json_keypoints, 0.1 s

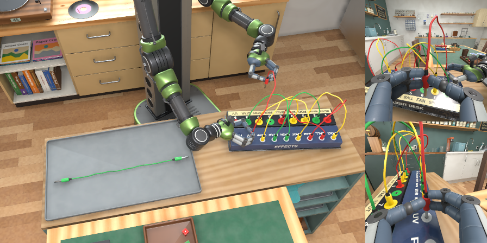R 606 -40 90, 61 77 -16, 79 -61 8, 3, tips 0 -10 125, 12 10 131, -12 11 131. L 484 111 196, 92 -36 -12, -37 -92 -8, 5, tips 0 11 129, 12 -11 131, -12 -12 131. Base. Camera 1114 -713 1269, -49 32 -81, 56 83 0
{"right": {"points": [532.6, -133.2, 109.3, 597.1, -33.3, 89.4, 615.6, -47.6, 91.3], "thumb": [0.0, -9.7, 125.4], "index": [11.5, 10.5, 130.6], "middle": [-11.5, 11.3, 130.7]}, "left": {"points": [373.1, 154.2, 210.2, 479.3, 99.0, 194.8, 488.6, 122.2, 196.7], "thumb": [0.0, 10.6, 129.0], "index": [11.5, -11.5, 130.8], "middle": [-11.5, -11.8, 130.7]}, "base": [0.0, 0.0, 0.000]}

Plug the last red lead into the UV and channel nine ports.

{"right": {"points": [532.1, -133.5, 106.5, 598.0, -34.7, 86.6, 613.8, -46.9, 88.3], "thumb": [0.0, 6.8, 113.7], "index": [11.5, -6.6, 119.5], "middle": [-11.5, -5.6, 119.5]}, "left": {"points": [373.2, 154.2, 210.2, 480.3, 101.3, 195.0, 487.8, 119.8, 196.5], "thumb": [0.0, -3.3, 122.7], "index": [11.5, 8.4, 112.9], "middle": [-11.5, 7.1, 114.8]}, "base": [0.0, -0.1, 0.000]}
